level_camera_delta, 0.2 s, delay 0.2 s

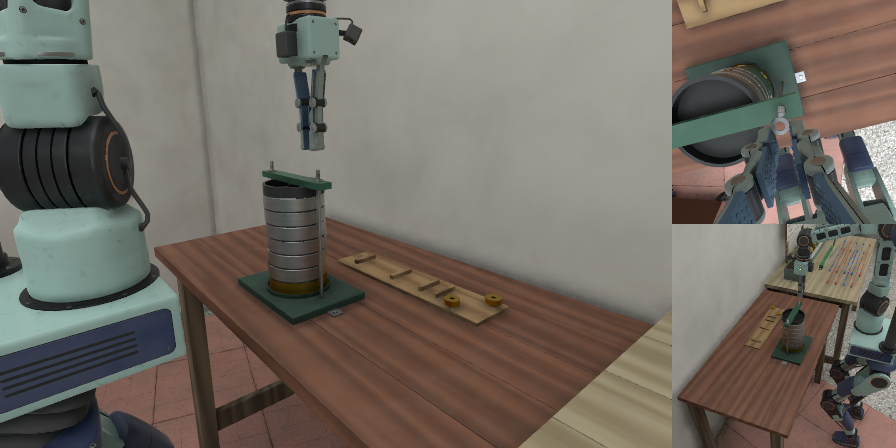R -42 52 729, 1 100 0, 61 0 -80, 14. Base. Camera 373, -1 27 96, 100 2 0

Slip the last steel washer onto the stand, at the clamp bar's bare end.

R494510501500500501498 B500500500
